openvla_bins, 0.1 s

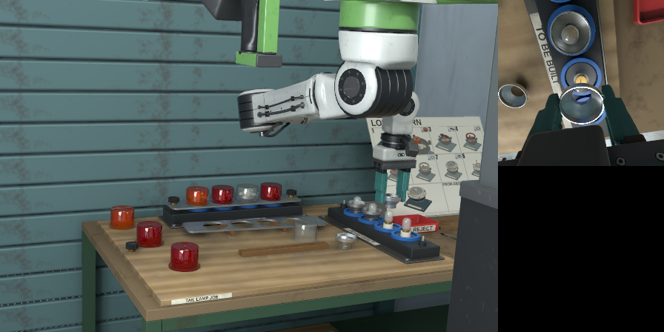R 341 74 1681, -5 98 20, 91 -4 40, 49. Base. Camera 511, 5 -98 -20

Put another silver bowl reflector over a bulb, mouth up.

128 131 129 128 128 128 120 128 128 128
